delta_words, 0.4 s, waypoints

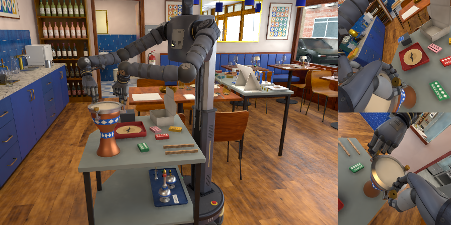R -426 370 1431, 0 100 0, 49 0 -87, 21, tips 15 28 124, 23 64 125, 7 64 125, -10 43 57, -22 42 52. L -252 370 1396, 0 100 0, 45 0 -89, 28, tips 15 -25 125, 24 -68 125, 6 -68 125, -10 -42 57, -22 -42 52. Base. Camera 666, 0 30 95, 100 0 0

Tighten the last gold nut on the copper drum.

R right 0 tipaway 0 close 16t500509498i500495499m500496498r500500500l500500499 L right 1 up 1 ccw 46 open 2t500500500i500499500m500500500r500501504l501502504 B500500500
